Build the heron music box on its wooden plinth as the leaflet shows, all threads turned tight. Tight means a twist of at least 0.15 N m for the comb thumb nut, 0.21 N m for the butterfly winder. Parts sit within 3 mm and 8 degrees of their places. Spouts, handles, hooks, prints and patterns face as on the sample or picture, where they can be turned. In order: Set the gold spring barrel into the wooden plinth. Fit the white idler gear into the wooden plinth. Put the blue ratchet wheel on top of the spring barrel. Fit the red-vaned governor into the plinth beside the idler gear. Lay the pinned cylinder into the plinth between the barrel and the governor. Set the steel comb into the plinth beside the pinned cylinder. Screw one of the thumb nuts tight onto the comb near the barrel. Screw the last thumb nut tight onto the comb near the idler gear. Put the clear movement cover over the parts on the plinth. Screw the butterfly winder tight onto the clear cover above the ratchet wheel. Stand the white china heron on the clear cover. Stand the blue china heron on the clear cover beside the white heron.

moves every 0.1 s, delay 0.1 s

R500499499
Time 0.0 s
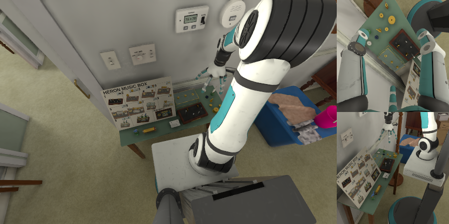C562 R561653384500600500402500478158t500410647i585472647m553573647r447573647l415472647e542531303

R500497499t500504500i496501500m498497500r502497500l504501500
R501494499t500507500i493502500m496494500r504494500l507502500
R502492498t500510500i491503500m494492500r506492500l509503500
R504491497t500510500i491503500m494492500r506492500l509503500
R508495496500499500500t500509500i490503500m494492500r506492500l510503500
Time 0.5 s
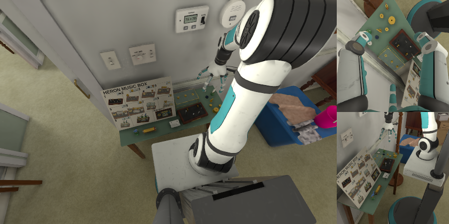C562 R561650384500600500402500478146t500419647i577475647m548565647r452565647l423475647e542530302

R513501494t500506500i490504500m494491500r506491500l510504500
R518508492500498500500t500505500i490504500m494491500r506491500l510504500
R521513491500497500500t500505500i490504500m494491500r506491500l510504500
R523517490t500506500i490503500m493491500r507491500l510503500
R524519490500498500500t500507500i489503500m493491500r507491500l511503500
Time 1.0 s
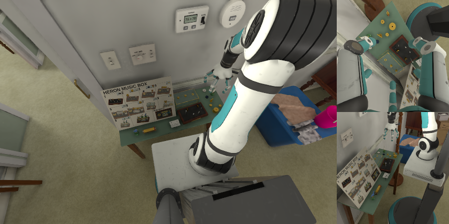C562 R570654381500600500403500475118t500430647i562480647m539553647r461553647l438480647e544531302

R523521491500497500500t500508500i489503500m493491500r507491500l511503500
R521523491t500509500i489503500m493491500r507491500l511503500
R519525492501498499500t500509500i489504500m493491500r507491500l511504500
R517526492t500509500i489504500m493491500r507491500l511504500
R514528493500499500500t500509500i489504500m493490500r507490500l511504500
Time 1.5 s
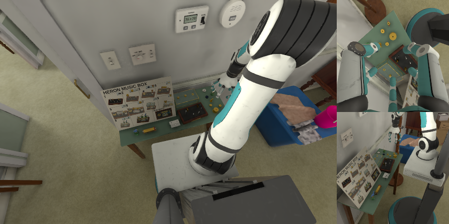C562 R581667377500600500404500471087t500442647i546485647m528539647r472539647l454485647e550534308

R512529495500499500500t500510500i493502500m496494500r504494500l507502500
R509530496t500510500i494502500m497495500r503495500l506502500
R508530496500499500500t500511500i495501500m498496500r502496500l505501500
R507531496
R505531497500499499500t500506500
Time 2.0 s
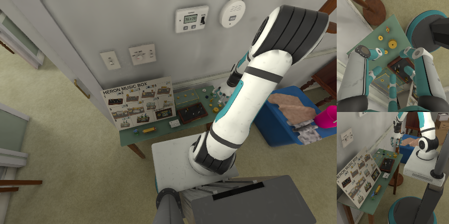C562 R587683374499600500405499469062t500458647i536488647m522530647r478530647l464488647e557541317

R504531497t500503499i497501499m497497499r503497499l503501499
R503531498t500503500i500500499m499500500r501500500l500500499
R503531498501500500500t500502500
R502529498i501500500m501501500r499501500l499500500
R501525498
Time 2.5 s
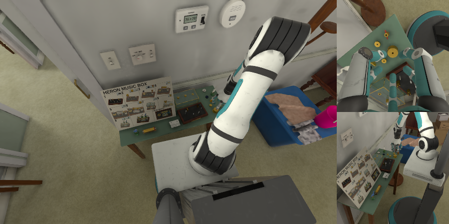C562 R589701373500600500405500468056t500463647i534489646m521529647r479529647l466489646e563550326

R500521499
R500516499
R500512498
R500508499
R500505499
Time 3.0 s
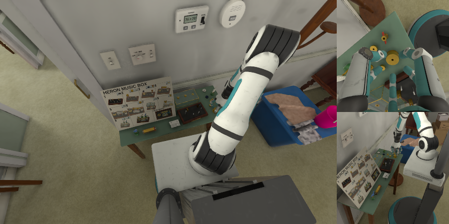C562 R589711373500600500405500468057t500463647i534489646m521529647r479529647l466489646e567557332

R499503499
R499502499
R500501499
hold
hold
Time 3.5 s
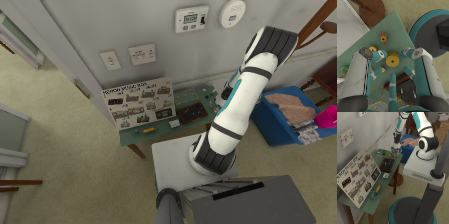C562 R589713373500600500405500468057t500463647i534489646m521529647r479529647l466489646e567559333

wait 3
R499498499
hold
hold
R500501499
R499507499
R498513500
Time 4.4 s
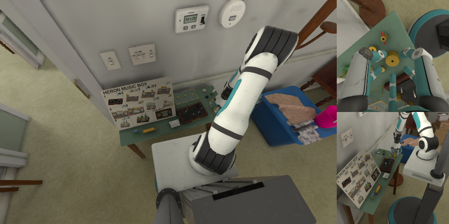C562 R589713373500600500405500468057t500463647i534489646m521529647r479529647l466489646e567559333

R498515501
R499514500
R500509499
R500505498
hold
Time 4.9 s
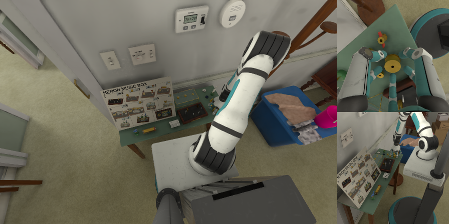C562 R588720373500600500405500468057t500463647i534489646m521529647r479529647l466489646e569564336

hold
Rt500502500i499500500m499499500r501499500l501500500
Rt500506500i496501500m497496500r503496500l504501500
hold
Rt500506500i496502500m497496500r503496500l504502500
Rt500506500i496502500m497496500r503496500l504502500
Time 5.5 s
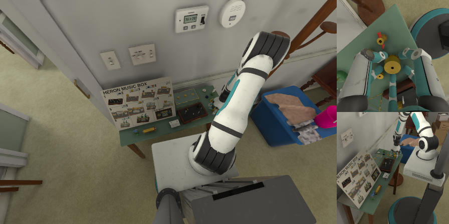C562 R588721373500600500405500468051t500467647i533489646m520527647r480527647l467489646e569565337

Rt500506500i496502500m497496500r503496500l504502500
Rt500506500i496501500m497496500r503496500l504501500
Rt500506500i496501500m497496500r503496500l504501500
Rt500506500i496501500m497496500r503496500l504501500
Rt500500499i496501500m500500499r500500499l504501500
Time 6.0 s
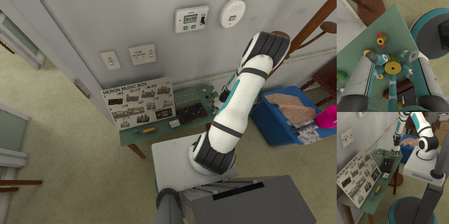C562 R588721373500600500405500468036t500476647i526492646m516522647r484522647l474492646e569565337

Ri496501500m500500499r500500499l505501500
Ri495501500l500500499
Rt500506498i497501498m496495498r504495498l504501498
Rt500511497i490503495m492489495r508489495l511504495
Rt500512495i488504493m491487493r509487493l514505493
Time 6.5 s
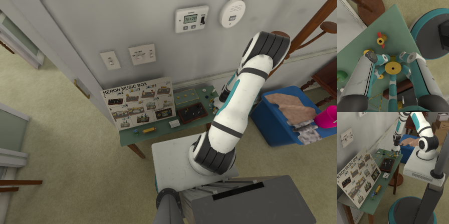C562 R588721373500600500405500468036t500476646i523492647m516522647r484522647l475492647e569565337

Rl513504494
Rt500510495
hold
hold
R499492499
R497483499
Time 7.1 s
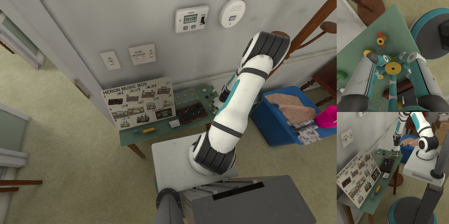C562 R588721373500600500405500468033t500478647i522493646m515521646r485521647l477492646e569565337

R487474497500499500500
R475469494500498500500t500511495m491487493r509487493l513504494
R463469492500497500500t500512494i487505493m490486492r510485492l514505493
R456472490500497500500t500513494i485505493m488484491r511484491l516506492
R452476490500497500500t500514493i485506492m488484490r511483490l517506491
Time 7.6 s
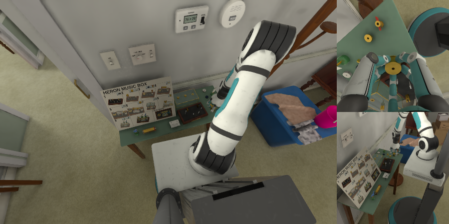C562 R579708372500600500406500466033t500478647i522493646m515521646r485521647l477492646e560553331

R450479490500497501500
R449481489499497501500
R449483489499497501500
R449484489500496500500
R450485490500496500500
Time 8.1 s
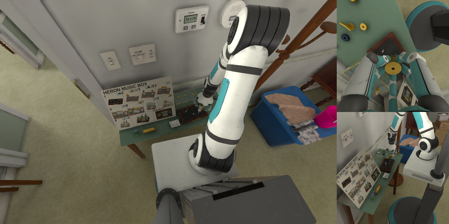C562 R552697366500600500408500461033t500478647i522493646m515521646r485521646l477492646e544542323

R454487491500497501500
R461491492500498501500
R474498494500498501500
R486504497
R494506499
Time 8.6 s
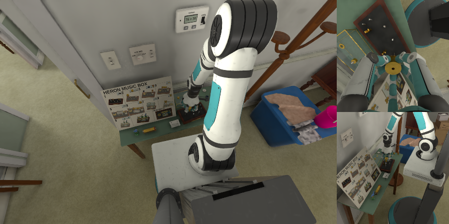C562 R530692362501600500410501455033t500478647i522493646m515521646r485521646l477492646e532537317

R499504499
R501502499
hold
hold
hold
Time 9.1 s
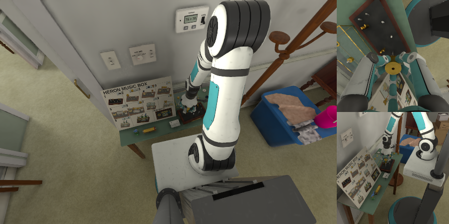C562 R528694362500600500411500455033t500478647i522493646m515521646r485521646l477492646e531539319

hold
hold
R502499499
hold
Rt500515492i486506493m488483490
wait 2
R500501500
R500503500
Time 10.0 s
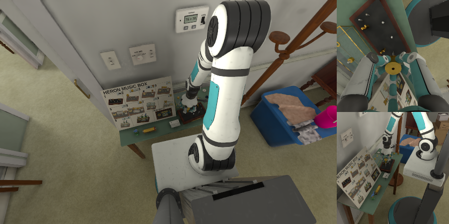C562 R528694362500600500411500455033t500478646i522493646m515521646r485521646l477493646e531539319

R501504499
R501504499
R501504499
R500504499
R501504499
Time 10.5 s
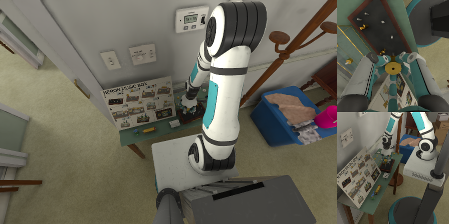C562 R528696362500600500411500455033t500478646i522493646m515521646r485521646l477493646e531540322

R501505499
R501506499
R500507499
R501511499
R501515499
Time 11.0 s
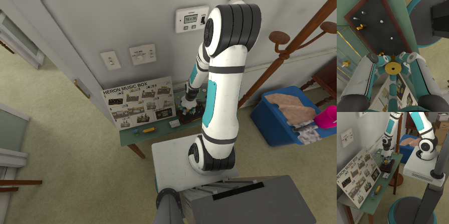C562 R528700362500600500411500455033t500478646i522493646m515521646r485521646l477493646e531542325

R501517499
R501518500
R501517500i487506493r511482490l516506492
R501516499
R501511499
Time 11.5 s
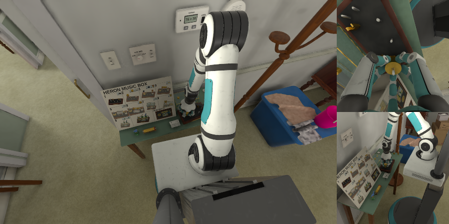C562 R528709362500600500411500455033t500478646i522493646m515521646r485521646l477493646e530549332

R501506499
hold
hold
hold
R504499500
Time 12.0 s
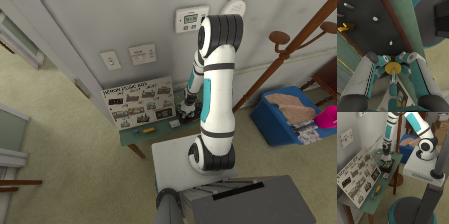C562 R528713362500600500411500455033t500478646i522493646m515521646r485521646l477493646e530552335

R508499501
R510499501
R510499501
R509499501i488504494l516506492
R508499501
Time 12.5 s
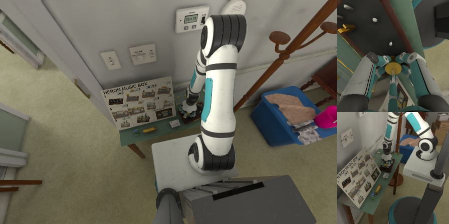C562 R531713362500600500411500455033t500479646i522494646m515522647r485522647l477493646e532552335

R504499500
R501499500
hold
hold
hold
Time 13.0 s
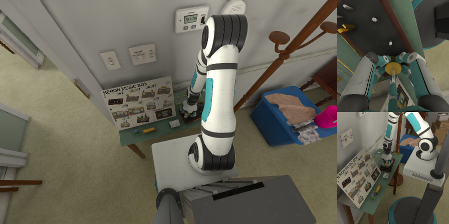C562 R532713362500600500411500455033t500479646i522493646m515521647r485522647l477493646e533552335

Rt500507496i494503497m494491495r506490495l508503496
Rt500501500i499500500m499500500r500499500l501500500
Rt500499500i501500500m500501500r500501500l499500500
Rm500501500r500501500
Rt500500499i501500499r500501499l499500499
Rt500499500m501500500r499501500
Rt500495500i505499500m503504500r497503500l496499500
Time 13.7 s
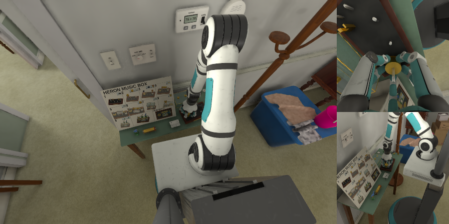C562 R532713363500600500411500455037t500477646i524493646m516523647r484523647l475492646e533552335

Rt500492500i505498501m504504500r497503500l495498501
Rt500494500m502503500
Rm500500499r500500499l498499500
hold
R500499499m499499500
R500498499r500499500
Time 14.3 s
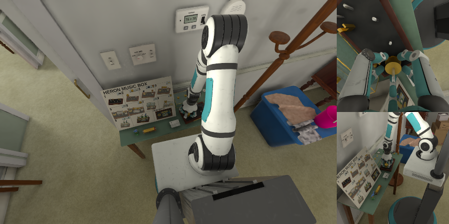C562 R532713362500600500411500455047t500469647i529491647m519526646r482526646l470491646e533552335

R501497499
hold
hold
hold
R500491499
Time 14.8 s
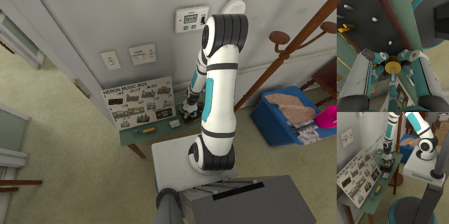C562 R532712362500600500411500455046t500469647i529491647m518525647r482525646l470491646e533551335

R502482500
R509475504500498500500
R519472509500496500500t500498500i502499500m501501500r499501500l499499500
R532478517500495500500i503499500r499502500l498499500
R541487524500493500500
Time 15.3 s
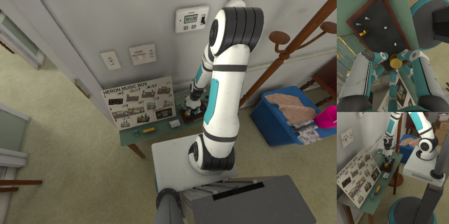C562 R536703364500600500412500453046t500469647i529491647m518525647r482525646l470491646e535545328

R542494533
R537498541500498500500
R531500547500501500500
R526501549500503500500
R523502550500505499500
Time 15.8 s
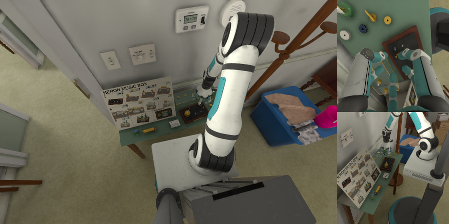C562 R557700387499600500414499448049t500467647i532490647m519526647r481527646l468490646e546550332

R522504550501506499500
R523508547501508500500
R525513541501508500500
R524521530501508500500
R521527519501507500500
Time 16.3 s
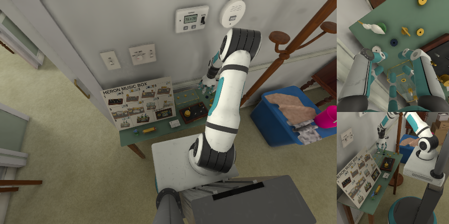C563 R568704410500600500409500458049t500467647i532490647m519526647r481527646l468490646e552565343

R512525509500505499500
R504520502
R500512499
R499506498501500500500
R499502499
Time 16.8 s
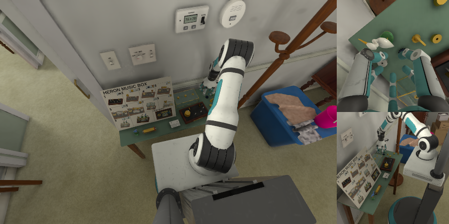C563 R574716415500600499406500465049t500467647i532490647m519526647r481527646l468490646e555577349

hold
R500499499
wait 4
R499499499
hold
hold
hold
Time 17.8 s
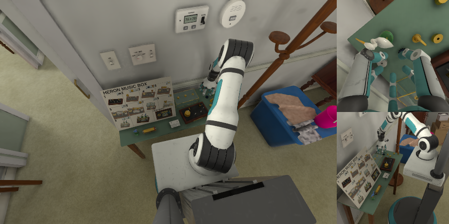C563 R573716415500600500406500465049t500467647i532490647m519526647r481527646l468490646e555578349

R500503499
R499507499
R499509499
R500507500
R500505500
R499503499
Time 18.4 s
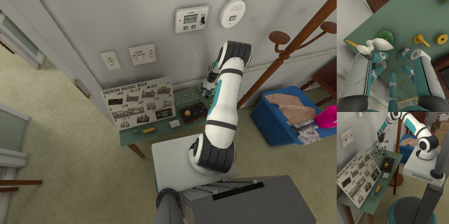C563 R573720415500600500406500465049t500467647i532490647m519526647r481527646l468490646e556580350

R498501496
R496500492
R495500491
R494500492
R494500492l500500501
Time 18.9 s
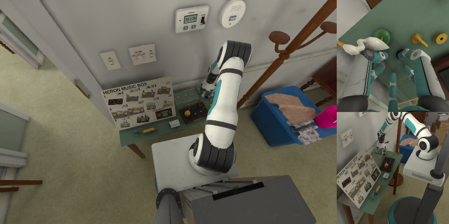C563 R572721414500600500406500465049t500467647i532490647m519526647r481527646l469489646e555579350

R495500492
R496500493l499501501
R497499494
R498494496l498500501
R499489499l499500500
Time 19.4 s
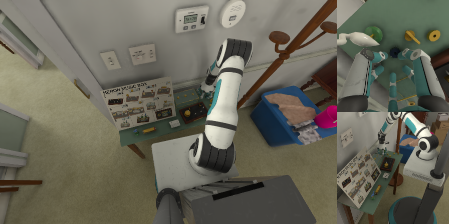C563 R570721410500600500406500465049t500467647i531490647m519526647r481527646l469490647e554577349

R500489499l500499500
R500492499
hold
hold
hold
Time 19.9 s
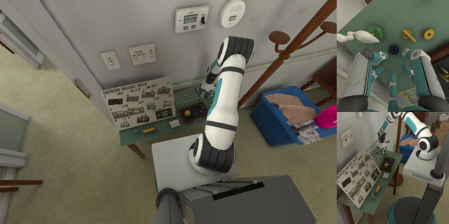C563 R569717410500600500406500465049t500467647i531490647m519526647r481527646l468490647e554574348

R500491500t500503500i497501500m497496500r502498500l504502500
R500484501500502500500t500505500i495501500m497495500r504495500l505502500
R501483505500511500500t500505500m497495500r505492500l505502500
R502488510500520500500t500505500i495502500m496495500r502496500l506502500
R502495514500524500500t500505500i495502500r503496500l506502500
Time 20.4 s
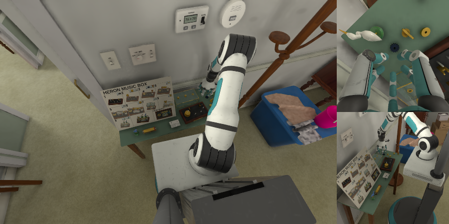C562 R570712411500600500404500472040t500472647i528491647m516522647r484523647l472491647e553572347

R502503513500523500500t500502500i498501500m499499499r500499500l502501499
R501509509500517500500t500504499i494502498m496494497r504494498l506502497
R501511504500509500500t500501500i498500500m500499500r501499500l501500500
R500509500t500503499i496501499m498496499r502497499l504501499
R500505499t500507497i491503496m494492496r505493496l509503496
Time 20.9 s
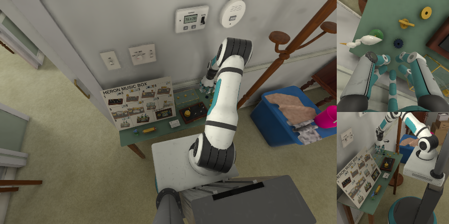C563 R570714417500600499400500505028t500477646i522493646m512517646r487517646l479493645e553577349

Rt500500501i500500501m501501501r500501501l499500501
R500500499t500498501
Rt500496502
Rm502503501r498502501
Ri501500500
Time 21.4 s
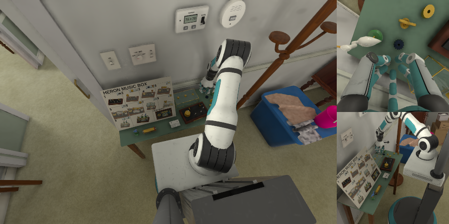C563 R570716417500600500400500506028t500478646i521493647m513517647r487518646l479493647e554578350

hold
R500500499
R500503500
R500506500
R500507500
R500507500
